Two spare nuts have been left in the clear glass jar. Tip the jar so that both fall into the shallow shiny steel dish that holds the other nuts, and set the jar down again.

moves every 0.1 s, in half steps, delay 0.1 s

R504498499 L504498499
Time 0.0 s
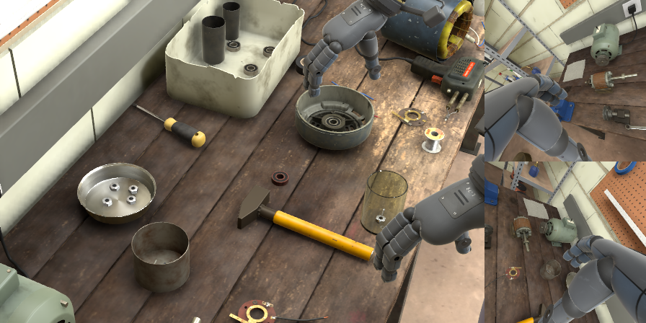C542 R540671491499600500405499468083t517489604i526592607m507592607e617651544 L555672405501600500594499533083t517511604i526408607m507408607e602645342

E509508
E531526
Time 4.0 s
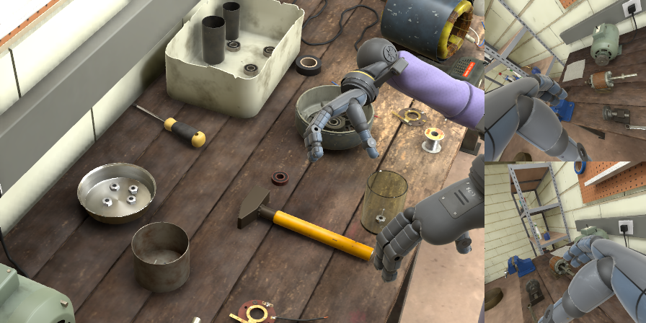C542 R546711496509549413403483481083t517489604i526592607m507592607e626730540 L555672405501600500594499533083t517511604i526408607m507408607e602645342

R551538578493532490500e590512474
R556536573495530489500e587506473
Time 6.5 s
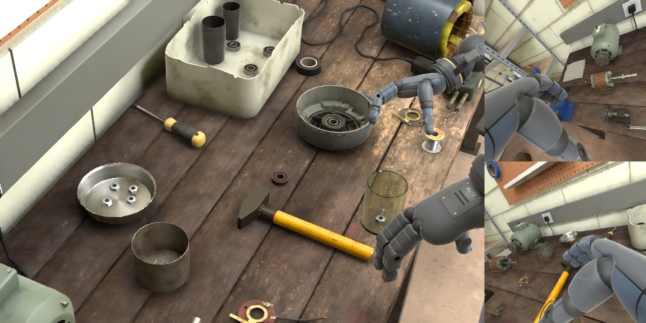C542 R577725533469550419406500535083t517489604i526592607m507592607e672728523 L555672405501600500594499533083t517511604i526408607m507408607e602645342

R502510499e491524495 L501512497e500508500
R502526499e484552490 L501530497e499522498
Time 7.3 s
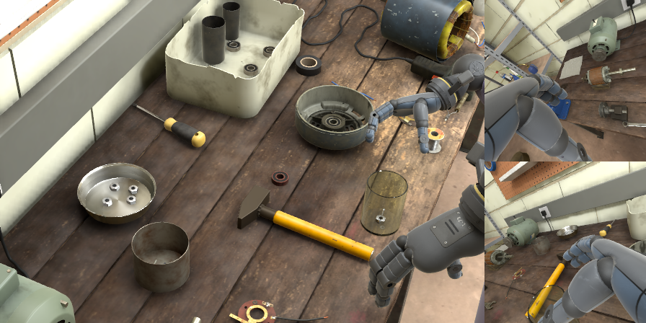C542 R577737533469550419407500536083t517489604i526592607m507592607e667745520 L555683405501600500594499533083t517511604i526408607m507408607e602654341

hold
hold
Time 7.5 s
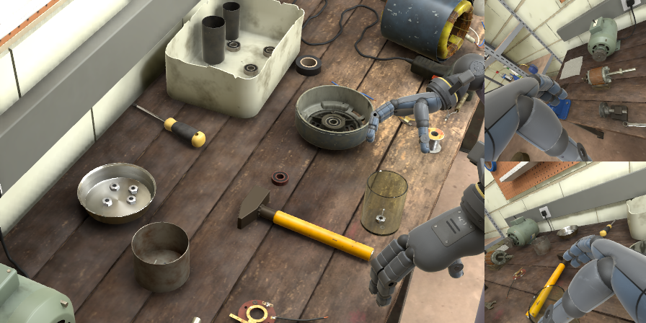C542 R577736533469550419407500536083t517489604i526592607m507592607e667745520 L555683405501600500594499533083t517511604i526408607m507408607e602654341

hold
R501508493
R499520485
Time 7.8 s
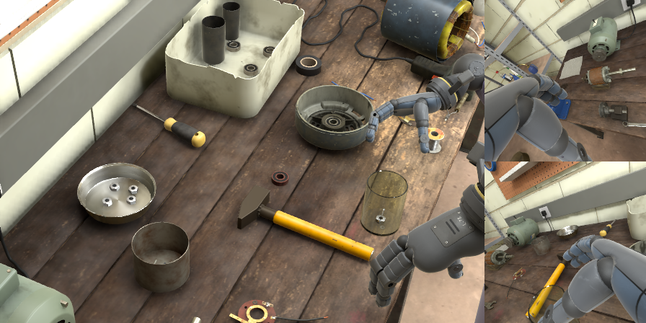C542 R577736533469550419407500536083t517489604i526592607m507592607e667745520 L555683405501600500594499533083t517511604i526408607m507408607e602654341

R496536473
R494548465
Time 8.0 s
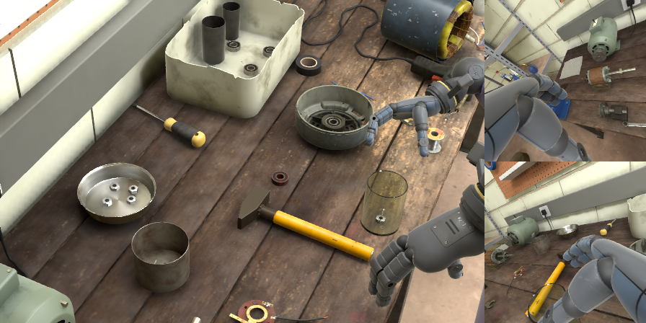C542 R576740531469550419407500536083t517489604i526592607m507592607e667748517 L555683405501600500594499533083t517511604i526408607m507408607e602654341

R494552465501502502500
R493550468
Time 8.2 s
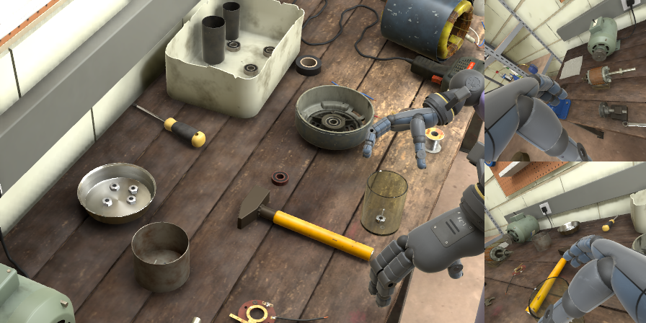C542 R575746527469550419407500536083t517489604i526592607m507592607e667751512 L555683405501600500594499533083t517511604i526408607m507408607e602654341

R492544470500500500500
R492540475
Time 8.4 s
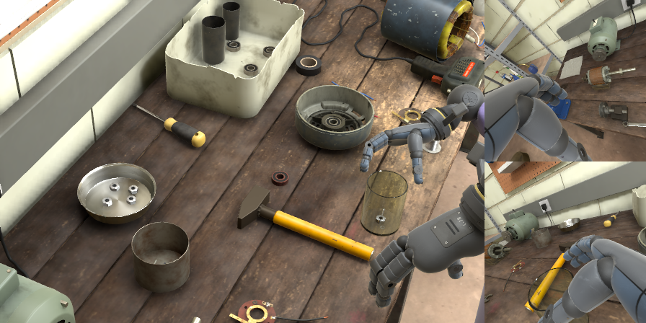C542 R574751524468550419407500536083t517489604i526592607m507592607e667753509 L555683405501600500594499533083t517511604i526408607m507408607e602654341

R494536478
R496530482
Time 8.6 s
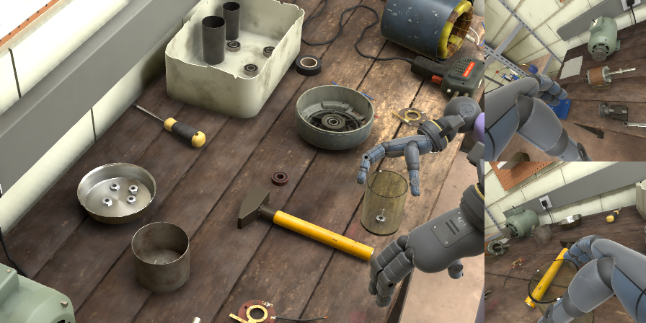C542 R573755522469550419407500536083t517489604i526592607m507592607e667754508 L555683405501600500594499533083t517511604i526408607m507408607e602654341

R497520486
R500510491
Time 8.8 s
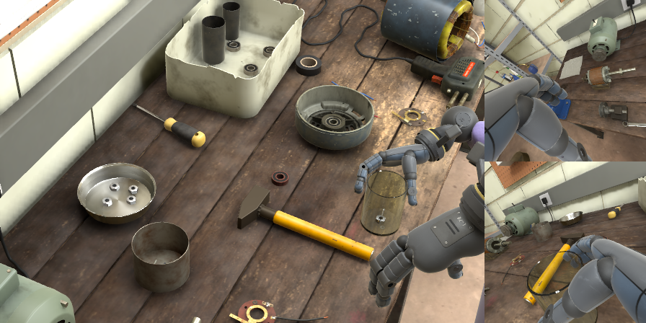C542 R573759520469550419407500536083t517489604i526592607m507592607e667756505 L555683405501600500594499533083t517511604i526408607m507408607e602654341

R502504495
hold
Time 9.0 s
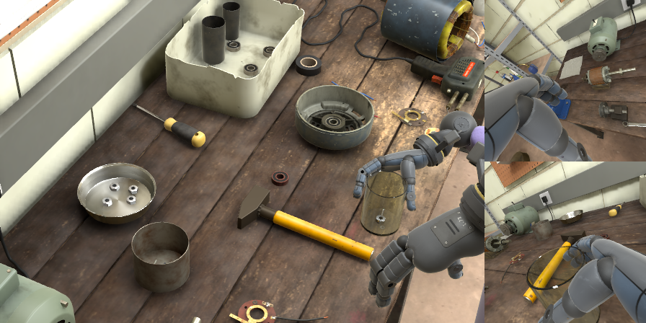C542 R572760519469550419407500536083t517489604i526592607m507592607e667756505 L555683405501600500594499533083t517511604i526408607m507408607e602654341

hold
hold
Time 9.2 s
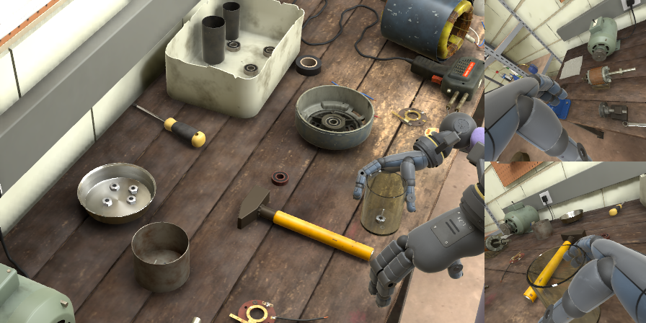C542 R572760519469550419407500536083t517489604i526592607m507592607e667756505 L555683405501600500594499533083t517511604i526408607m507408607e602654341

Rt500511501i500488500m500488500
hold
Rt500507501i500489500m500489500
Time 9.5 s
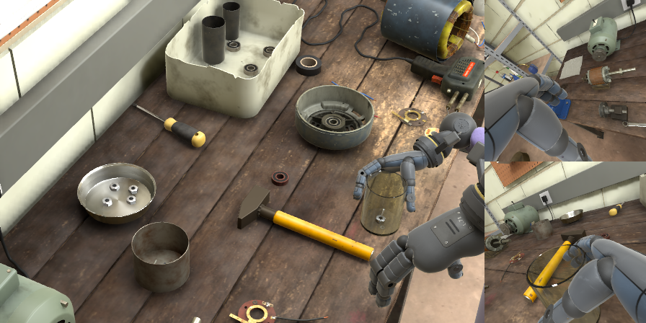C542 R572760519469550419407500536082t517492605i526589607m507589607e667756505 L555683405501600500594499533083t517511604i526408607m507408607e602654341

Rt500505501i500499500m500501500
Rt500516502i500492500m500498500
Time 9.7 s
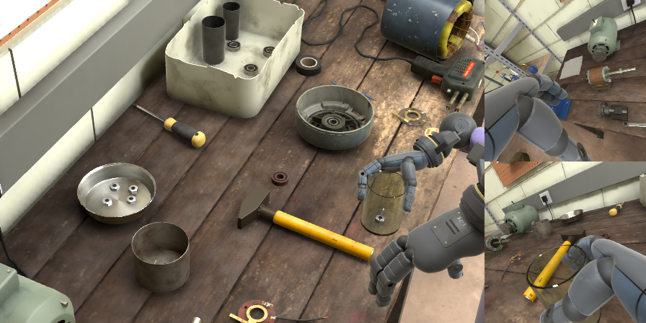C542 R572760519469550419407500536071t517496605i526583607m507583607e667756505 L555683405501600500594499533083t517511604i526408607m507408607e602654341

Rt501528501i500485500m500493501
Rt501529500i500480499m500490500
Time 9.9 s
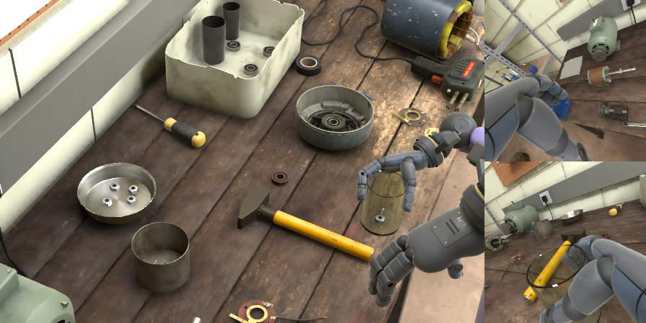C542 R572760519469550419407500536071t517498606i526584607m507584607e667756505 L555683405501600500594499533083t517511604i526408607m507408607e602654341

Rt501528498i500477498m500487500
hold
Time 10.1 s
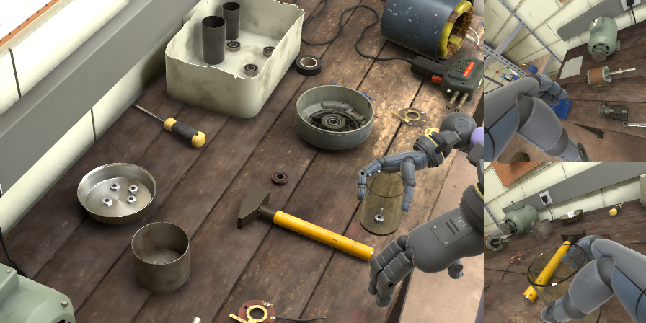C542 R572761519469550419407500536068t517500606i526584606m507584606e667756505 L555683405501600500594499533083t517511604i526408607m507408607e602654341

hold
Rt501527499
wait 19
R502494499t500528499i500478499
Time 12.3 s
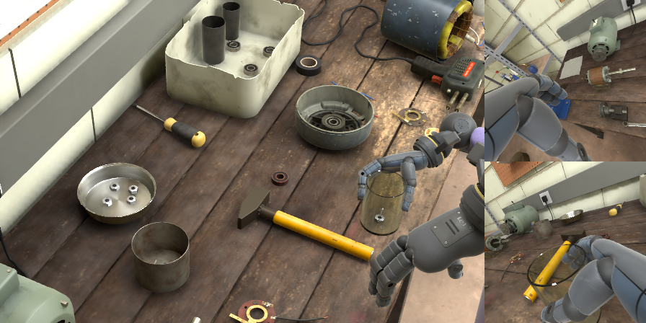C542 R572761519469550419407500536068t517500606i526584606m507584606e667756504 L555683405501600500594499533083t517511604i526408607m507408607e602654341

R502484499
R497468499
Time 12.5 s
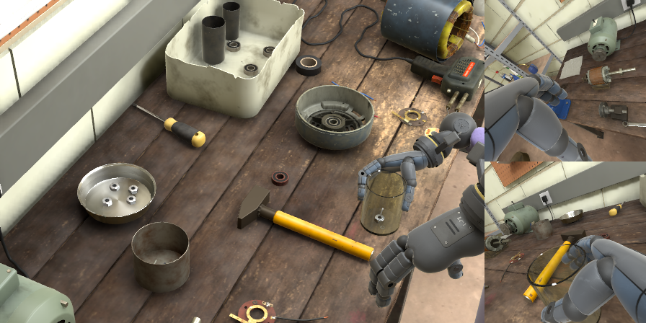C542 R572760519469550419407500536068t517500606i526584606m507584606e667756505 L555683405501600500594499533083t517511604i526408607m507408607e602654341

R475450494
R447438492503500501500
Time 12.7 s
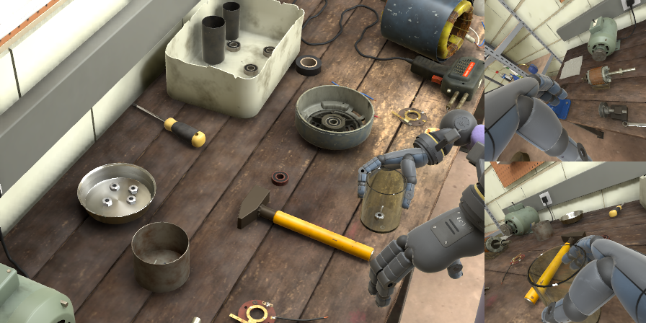C542 R572758519469550419407500536068t516500606i526583606m507584606e667755506 L555683405501600500594499533083t517511604i526408607m507408607e602654341

R420442492508498503500
R403452492516498506500
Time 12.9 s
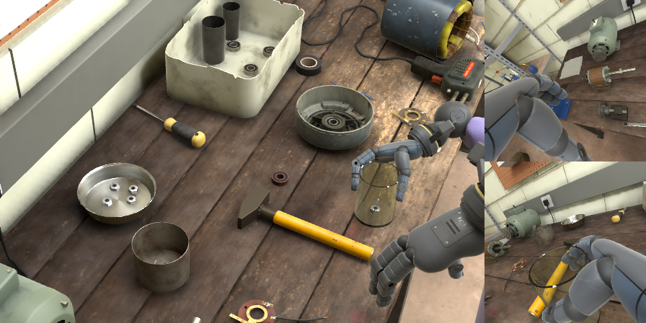C542 R564750518469551420407499536068t516500606i526583607m507583607e660754515 L555683405501600500594499533083t517511604i526408607m507408607e602654341

R395464495521500507500
R394470498524500508500
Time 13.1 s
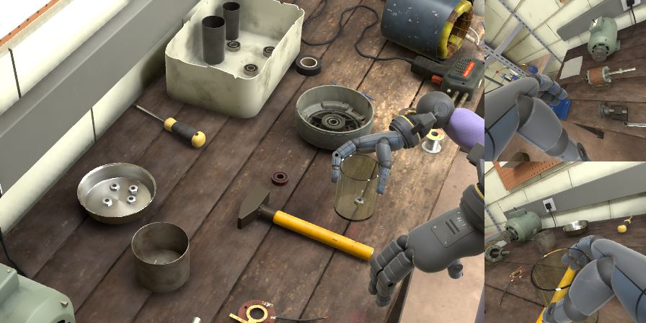C542 R552746518469556423406495535068t515500606i526583607m507583607e651753523 L555683405501600500594499533083t517511604i526408607m507408607e602654341

R395474500529500508500
R394476502530500508500
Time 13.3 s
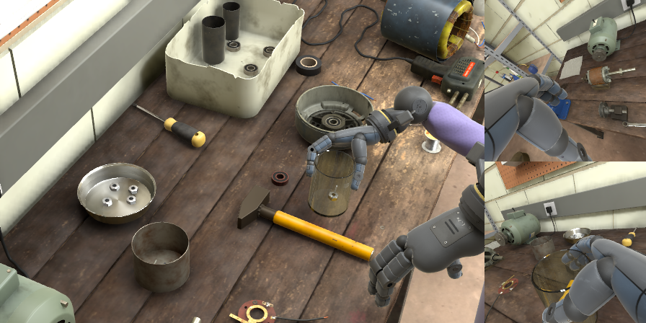C542 R541744518467562429406489534068t515500606i526583607m507583607e641751529 L555683405501600500594499533083t517511604i526408607m507408607e602654341

R393480503529500508500
R392484506529500508500
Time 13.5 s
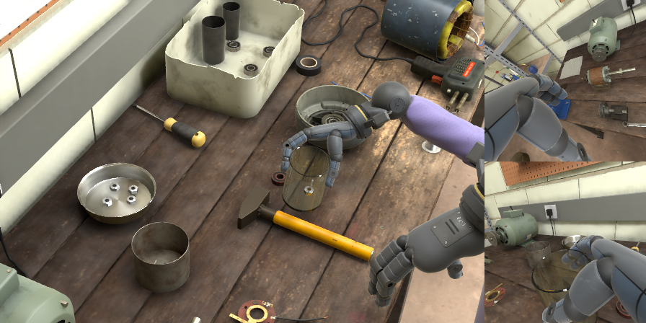C542 R532742518466567434407485532068t515500606i526583607m507583607e635750532 L555683405501600500594499533083t517511604i526408607m507408607e602654341

R391486509529500510500
R392488510529500510500t503528499
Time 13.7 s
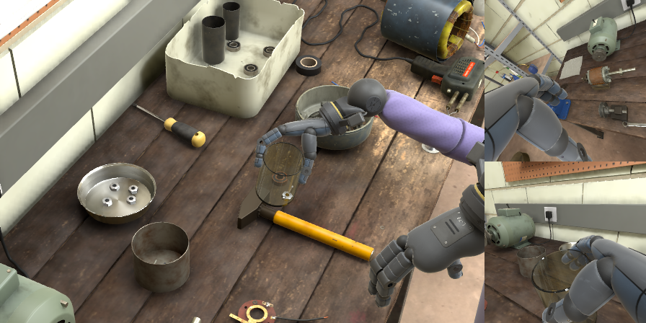C542 R516741519464574443407478529068t516500606i526583607m507583607e620744537 L555683405501600500594499533083t517511604i526408607m507408607e602654341

R392492510529500508500
R394494511529500508500
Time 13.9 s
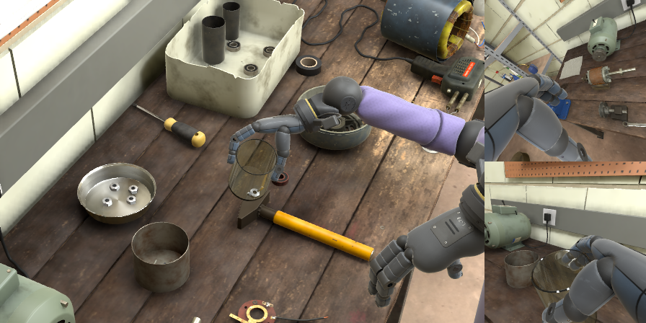C542 R507741520462577449408473527068t516500606i526583607m507583607e615741539 L555683405501600500594499533083t517511604i526408607m507408607e602654341

R398496514529500508500
R405498515529500508500
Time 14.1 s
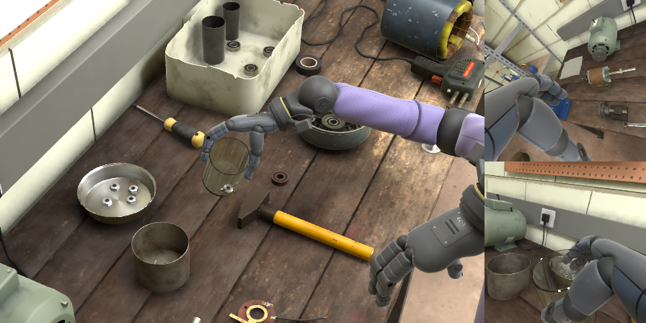C542 R495741521461581457408468524068t517499606i526583607m507583607e605735540 L555683405501600500594499533083t517511604i526408607m507408607e602654341

R415498517527500509500
R426498516524500508500
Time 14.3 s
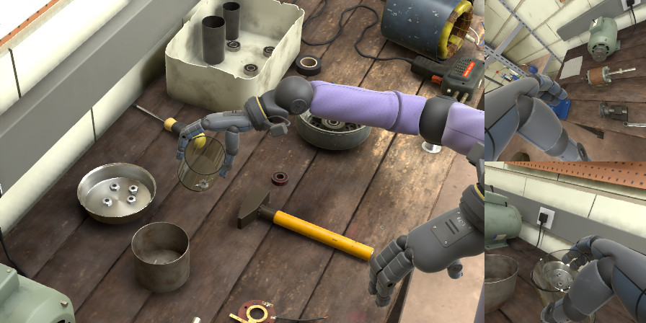C542 R484741523459584465409464520068t517499606i526583607m507583607e597729541 L555683405501600500594499533083t517511604i526408607m507408607e602654341

R428498517524500508500
R426500516527500509500e423518442
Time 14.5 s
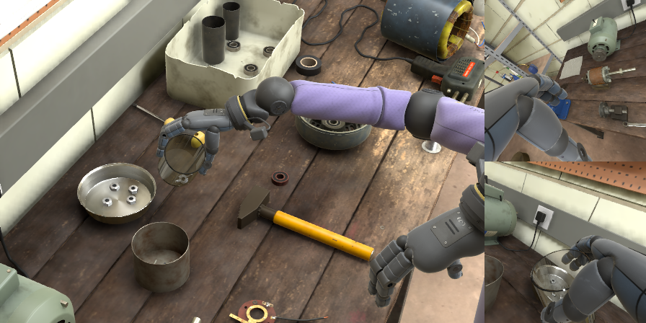C542 R474741526456586474410459516068t517499606i526583607m507583607e586725537 L555683405501600500594499533083t517511604i526408607m507408607e602653341

R420504514529498510500e415528421
R418508511532498511500e412516414
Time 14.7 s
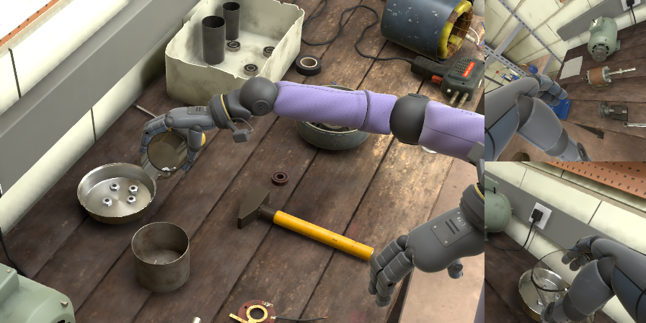C542 R468742528454587481411456513068t518499606i526583607m507583607e582727534 L555683405501600500594499533083t517511604i526408607m507408607e602653341

R424510508537498511500e419494421 L504498498
R437512504539498512500e435482434
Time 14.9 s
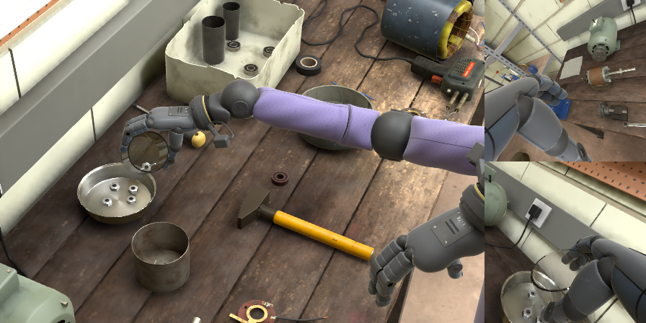C542 R459743530451587490413452507068t518499606i526583607m507583607e573729525 L555683405501600500594499533083t517511604i526408607m507408607e602653341

R457512499537498511500
R476512496531498509500
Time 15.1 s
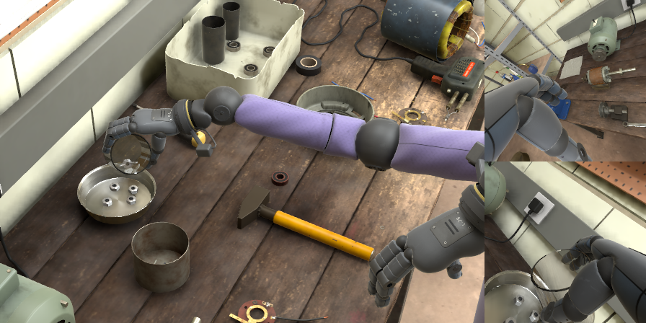C542 R450746532447585504415447498068t518499606i526583607m507583607e564726516 L555683405501600500594499533083t517511604i526408607m507408607e602653341

R492508493521500507500
R500502491513500505500t499529499m500489500
